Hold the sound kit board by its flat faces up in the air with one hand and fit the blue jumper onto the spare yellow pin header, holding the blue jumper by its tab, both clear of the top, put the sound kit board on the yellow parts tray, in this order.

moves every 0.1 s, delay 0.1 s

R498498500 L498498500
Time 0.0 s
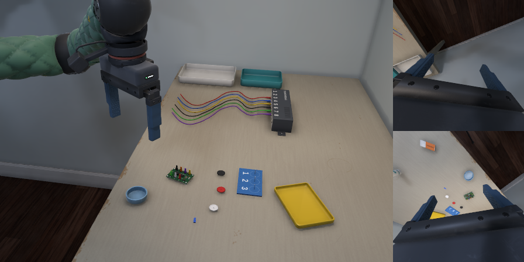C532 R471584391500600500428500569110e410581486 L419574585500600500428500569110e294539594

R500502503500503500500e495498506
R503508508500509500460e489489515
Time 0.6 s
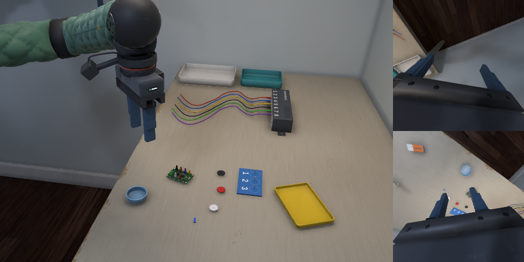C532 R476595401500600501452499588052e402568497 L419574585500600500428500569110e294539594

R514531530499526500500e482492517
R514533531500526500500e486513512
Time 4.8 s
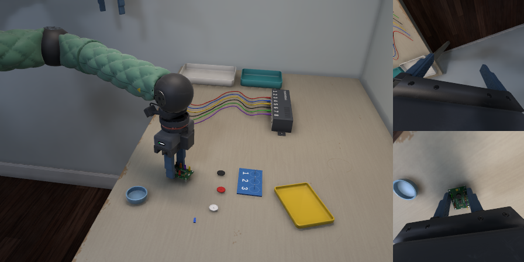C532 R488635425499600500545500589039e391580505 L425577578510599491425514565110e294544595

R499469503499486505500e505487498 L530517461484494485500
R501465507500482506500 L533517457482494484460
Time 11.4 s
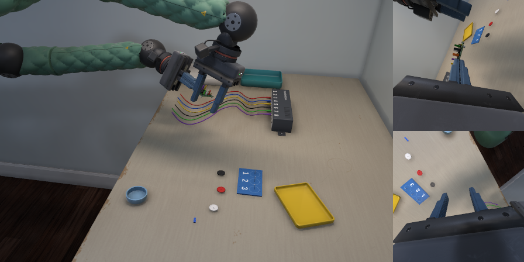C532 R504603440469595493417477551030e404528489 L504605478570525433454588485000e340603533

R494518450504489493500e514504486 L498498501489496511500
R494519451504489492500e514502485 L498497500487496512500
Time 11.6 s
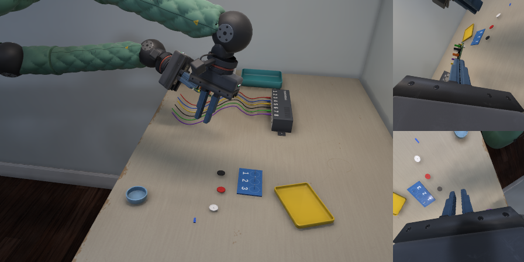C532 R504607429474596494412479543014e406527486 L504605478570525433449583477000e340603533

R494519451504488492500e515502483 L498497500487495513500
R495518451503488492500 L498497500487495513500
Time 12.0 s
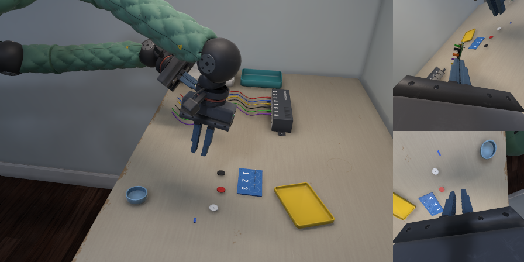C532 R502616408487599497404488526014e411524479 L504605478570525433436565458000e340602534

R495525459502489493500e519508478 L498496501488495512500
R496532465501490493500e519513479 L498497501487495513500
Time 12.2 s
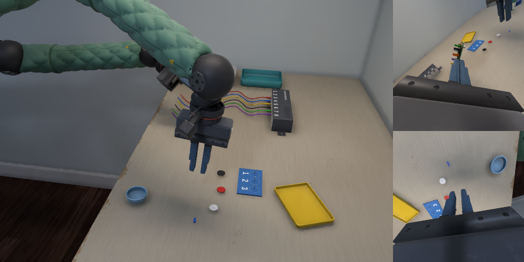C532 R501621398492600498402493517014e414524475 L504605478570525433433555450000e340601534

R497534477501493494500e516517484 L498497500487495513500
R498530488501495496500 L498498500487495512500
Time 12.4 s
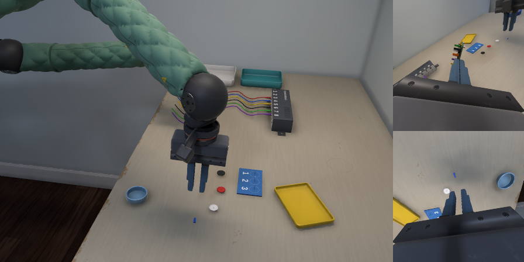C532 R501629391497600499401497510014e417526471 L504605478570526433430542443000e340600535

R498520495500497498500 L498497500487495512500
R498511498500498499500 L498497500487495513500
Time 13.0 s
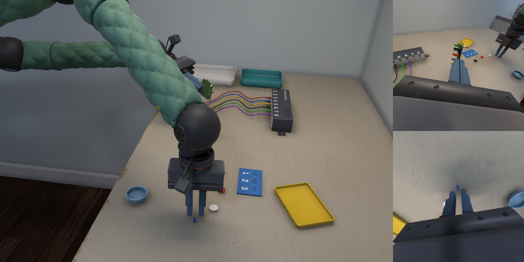C532 R501638389500600500400500506014e419528470 L504605478570526433430506429000e340599535

L498497500496499503500
R499498499
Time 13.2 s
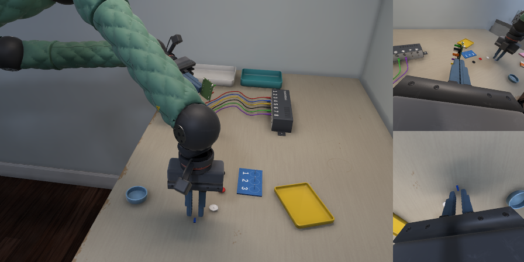C532 R501638389499600500400499506014e419528470 L504605478570526433430500428000e340599535

hold
hold
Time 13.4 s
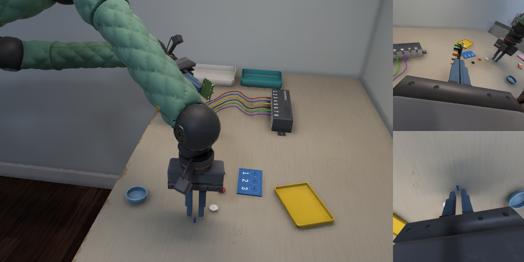C532 R501638389499600500400499506014e419528470 L504605478570525433431500428000e340599535

hold
R499499501
R498501501500499499500
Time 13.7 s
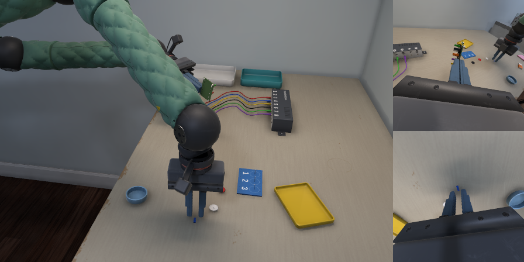C532 R501638389499600500400499506014e419529470 L504605478570525433431500428000e340599535

R498503501
R498503500500499499500
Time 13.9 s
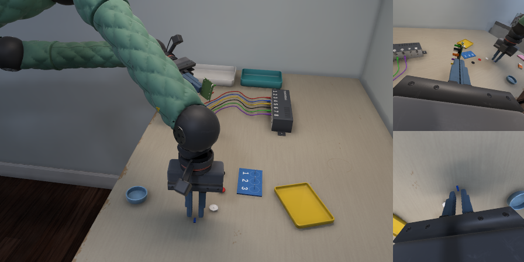C532 R500639389500600500400500505014e419529470 L504605478570525433431500428000e340599535

R499503500
R499502500
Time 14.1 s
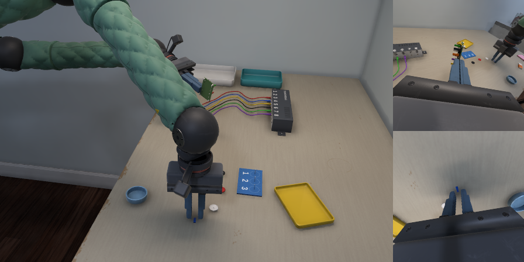C532 R500640389500600500400500505014e419529470 L504605478570525433431500428000e340599535

R499501500
R498498500 L497498500
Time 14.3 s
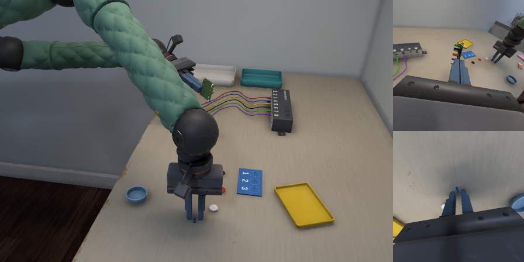C532 R501641389501600500400501505014e419530470 L504605478570525433431500428000e340599535

R499498500
hold
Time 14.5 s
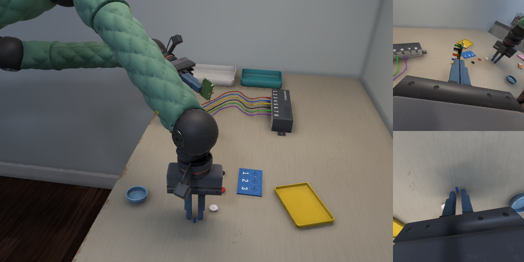C532 R500641389500600500400500505014e419530470 L504605478570525433431500428000e340599535

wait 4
R499498499
R499498499500500500486
hold
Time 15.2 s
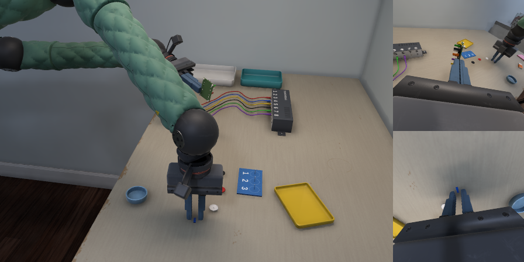C532 R501641389500600500400500505014e419530470 L504605478570525433431500428000e340599535

hold
hold
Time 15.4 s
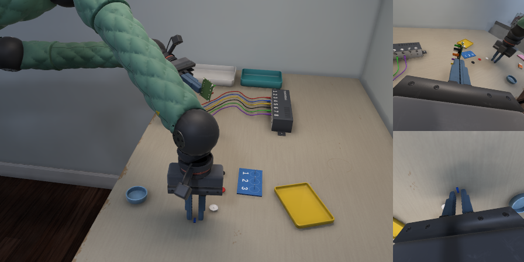C532 R501641389500600500400500505003e419530470 L504605478570525433431500428000e340599535

hold
hold
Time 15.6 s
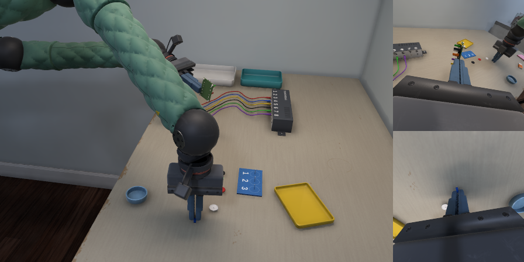C532 R501641389500600500400500505003e419530470 L504605478570525433431500428000e340599535

R499492500
R499485500
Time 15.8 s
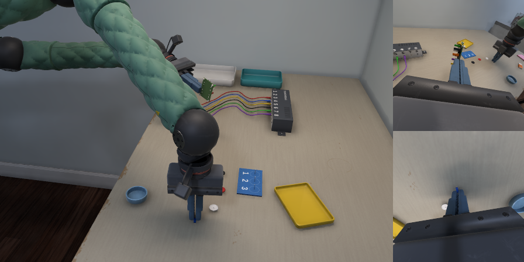C532 R501640389500600500400500505003e419530470 L504605478570525433431500428000e340599535

R498474501501502500500
R499467505501505501500
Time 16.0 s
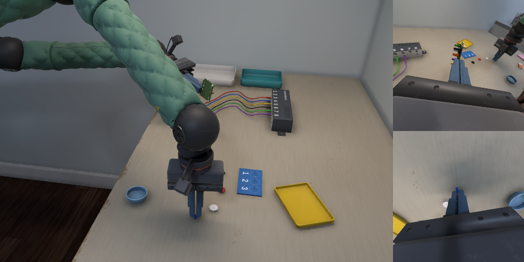C532 R501635389500600500400500506003e418527471 L504605478569525433430500428000e340599535

R503463520502508502500
R506466535502509503500e491495511
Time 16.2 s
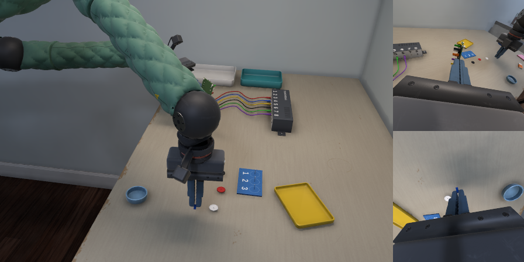C532 R501628393499600502401499512003e416524473 L504605478570525433431500428000e340599535

R508473546503510503500
R509479550503511503500
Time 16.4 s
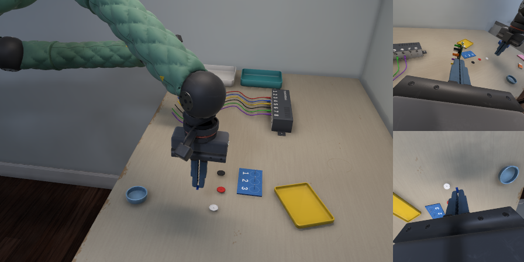C532 R503622403497600504402496519003e412521476 L504605478570525433431500428000e340599535

R510482552503512503500
R510482552503512503500e494507511 L498497500
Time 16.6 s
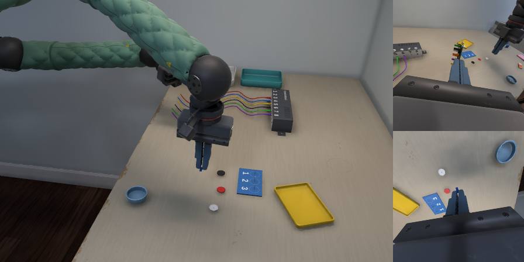C532 R506618414495600506404494528003e409522480 L504605478569525433430500428000e340599535

R510483551503511503500e496506508
R510482552503511503500e496507508
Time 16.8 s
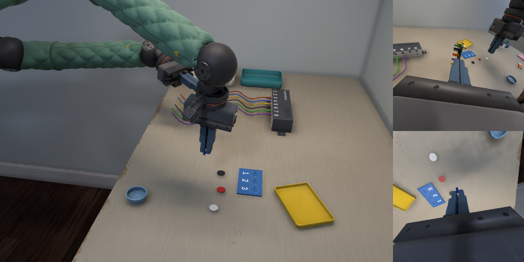C532 R508615425493599508407491535003e407521483 L504605478569525433430500428000e340599535

R510482552502511504500e498510507
R510482553502512504500e500510505
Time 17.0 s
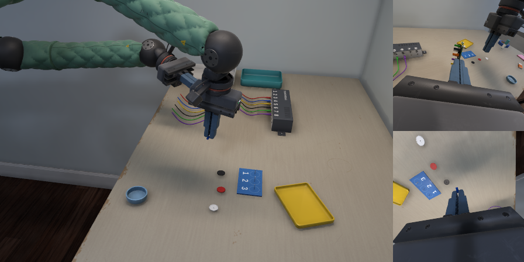C532 R510612436491599510411488543003e405521485 L504605478570525433431500428000e340599535

R510483552503512504500e501510503
R509483551503511504500e503510501
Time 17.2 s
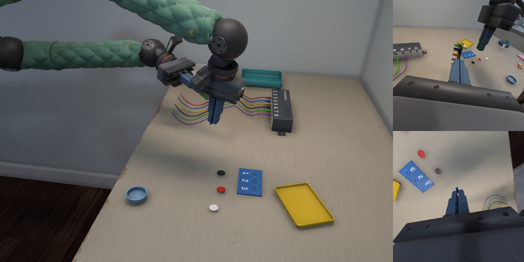C532 R513608448489599512415484551003e403521487 L504605478570525433431500428000e340599535

R510483552502511504500e503510500
R510482552502511504500e506511498
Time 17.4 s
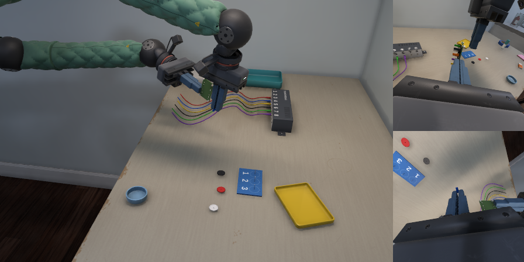C532 R515605459487598514420481557003e402521488 L504605478570525433431500428000e340599535

R510482552502510503500e508513497
R508483549502508503500e509513496
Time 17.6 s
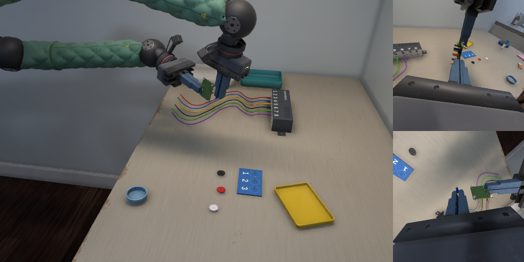C532 R517602470485598516426478563003e402522488 L504605478570525433431500428000e340599535

R502485540502506502500e507510497
R495487525501504501500
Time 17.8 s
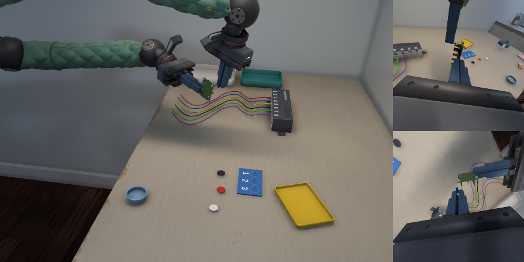C532 R518599480484597518429476566003e402522489 L504605478570525433431500428000e340599535

R490492507
R489495496500501500500
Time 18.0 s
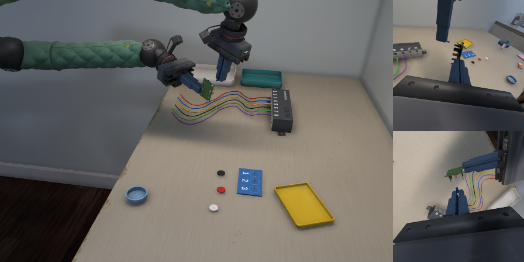C532 R516597482484597519430476567003e400521490 L504605478569525433430500428000e340599535

R492498493
R496498495
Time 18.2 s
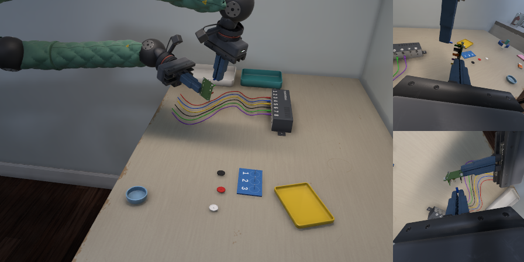C532 R515597480484597519431476568003e399520491 L504605478570525433431500428000e340599535

hold
hold
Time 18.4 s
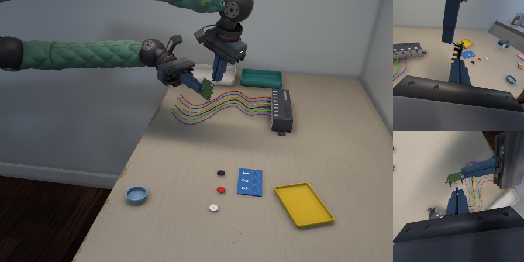C532 R515597480484597519431476568003e399520491 L504605478570525433431500428000e340599535

R498498500
hold
hold
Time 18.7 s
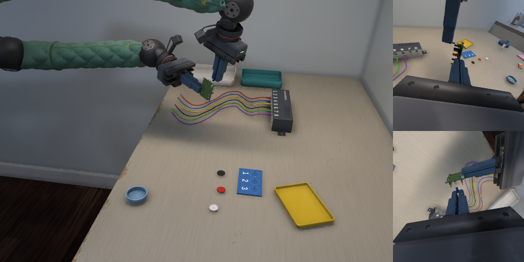C532 R515597480484597519431476568003e399520491 L504605478570525433430500428000e340599535

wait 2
R497498499500500501500
R496497498
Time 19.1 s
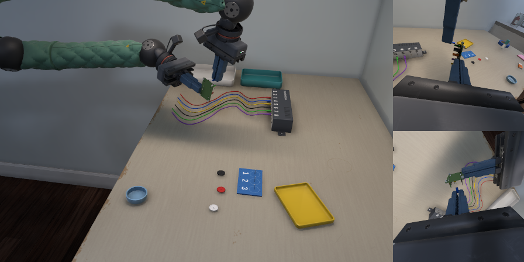C532 R515597480484597519431475568003e399520491 L504605478569525433430500428000e340599535

R496497498
R497498498
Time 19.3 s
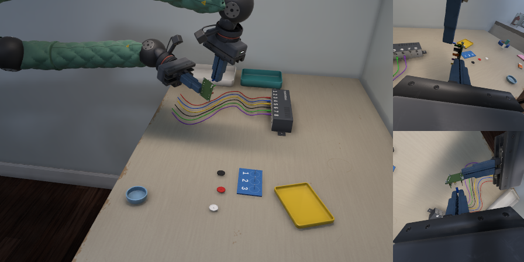C532 R514597479483597519431475568003e398520491 L504605478569525433430500428000e340599535

R497498498
hold
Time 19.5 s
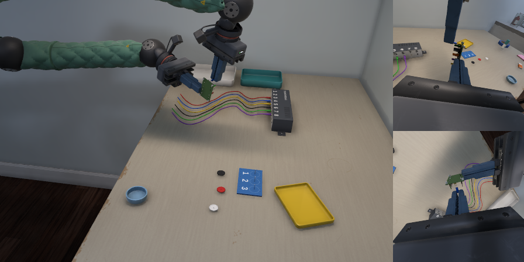C532 R514597479483597519431475568003e398520491 L504605478570525433430500428000e340599535

hold
hold
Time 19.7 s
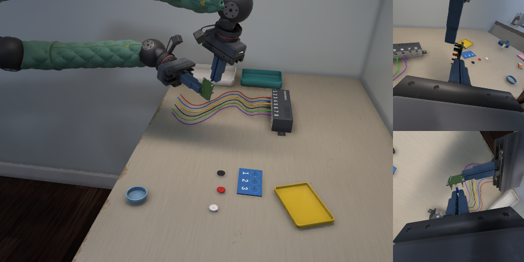C532 R514597479483597519431475568003e398520491 L504605478570525433430500428000e340599535

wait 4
R498498499
hold
R497498499500501500500
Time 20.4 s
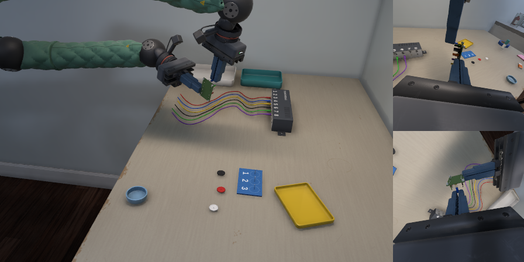C532 R513597479483597519431475568003e398520491 L504605478569525433430500428000e340599535

R497498499
R497498498
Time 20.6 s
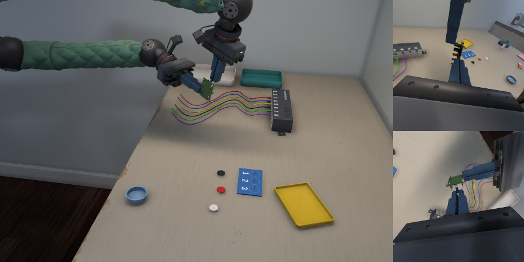C532 R513597478483597519432475568003e398520491 L504605478569525433430500428000e340599535

R497498498499501500500
R496498498
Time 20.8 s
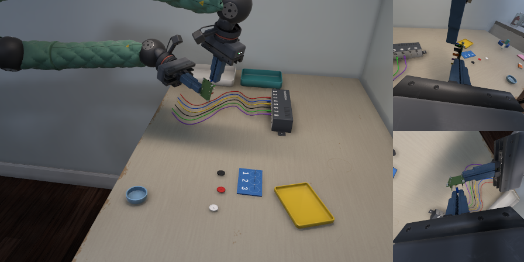C532 R513597478483597519432475569003e398520492 L504605478569525433430500428000e340599535

R497498499500501501500
hold
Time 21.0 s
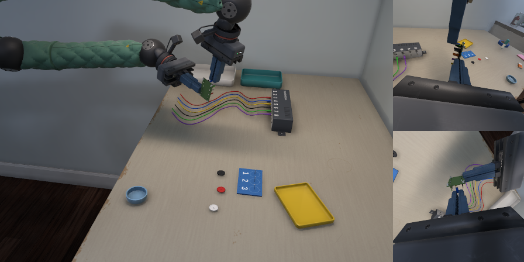C532 R513597478483597519433475570003e398520492 L504605478569525433430500428000e340599535

R498498499500500500500
hold
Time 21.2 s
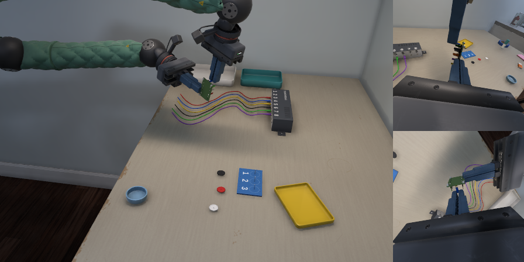C532 R513597478483597519433475570003e398520492 L504605478569525433430500428000e340599535

hold
R497498499
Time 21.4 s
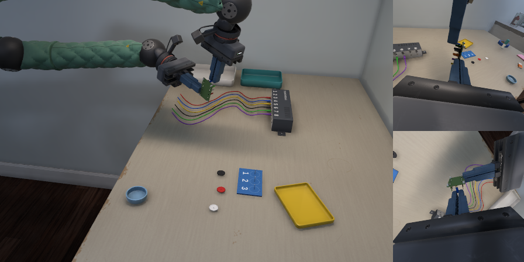C532 R513597478483597519433475570003e398520492 L504605478569525433430500428000e340599535

R497498498500501500500
R496498498
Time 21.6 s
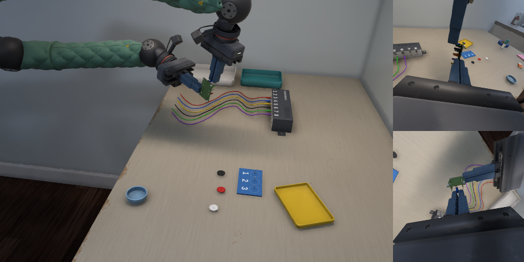C532 R512597477483597519433475570003e398520492 L504605478569525432430500428000e340599535

R496498498499501501500
hold
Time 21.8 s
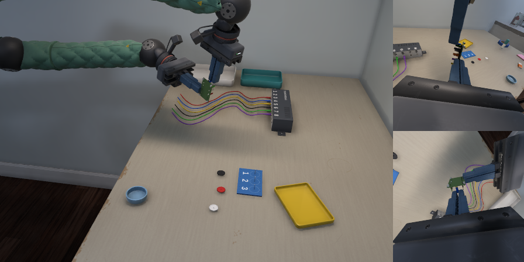C532 R512597477483597519434475571003e397520492 L504605478569525432430500428000e340599535

R497498499500501500500
hold
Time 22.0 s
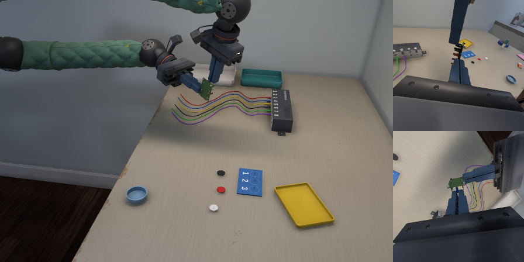C532 R512597477483597519434475571003e397520492 L504605478569525432430500428000e340599535

hold
hold
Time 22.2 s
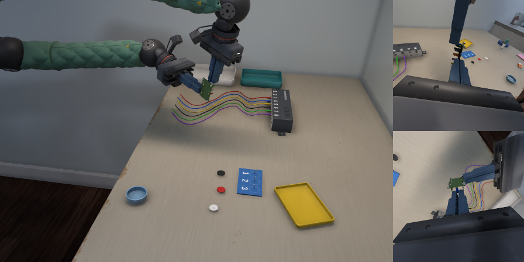C532 R512597477484597519434475571003e397520492 L504605478569525432430500429000e340599535

R499498501500498500500
R499498502500496500510e511508493
R499498501
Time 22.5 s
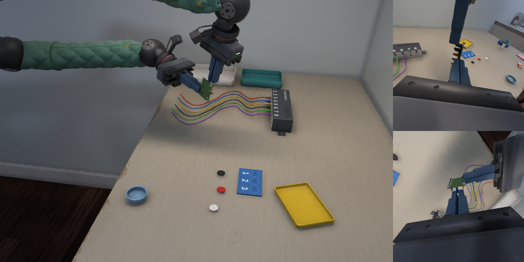C532 R512597477483597519433475570003e398519492 L504605478569525433430500428000e340599535

hold
hold
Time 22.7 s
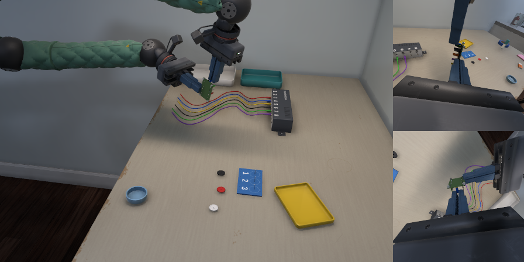C532 R512597477483597518432475569013e398519492 L504605478569525433430500428000e340599535

hold
hold
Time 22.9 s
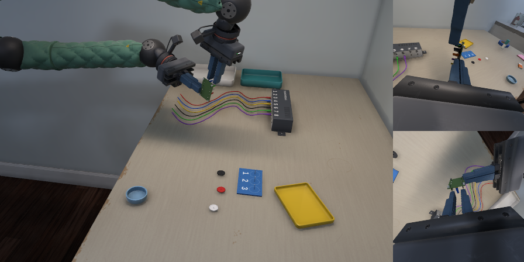C532 R512597477483597518432475569013e398519492 L504605478569525433430500428000e340599535

R503498504
R506498508500499500539
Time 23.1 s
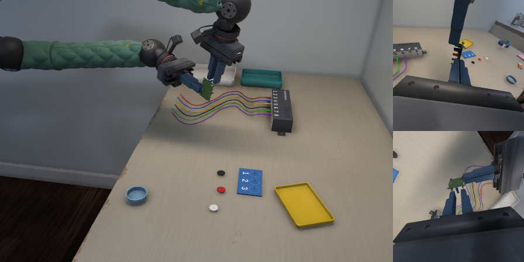C532 R513597478483597518432475569013e398519491 L504605478570525433430500428000e340599535

R504497505 L498497500503501496500
R500495500499499502500 L498497500507503493500
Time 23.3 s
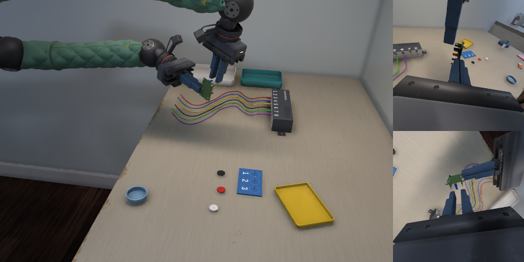C532 R514597479482597518431475568028e399520491 L504605478570525433430503429000e340599535

R498493498497499503500 L497497500512504489500
R497494497496499503500 L497497500515505486500
